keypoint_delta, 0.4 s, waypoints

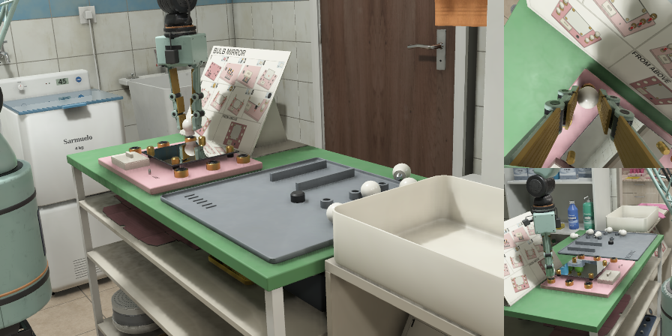R -202 347 1745, 0 100 0, 89 0 -46, 37. Base. Camera 430, -2 27 96, 100 7 0

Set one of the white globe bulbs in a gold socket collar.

R500502500501500519499500481 B500500500
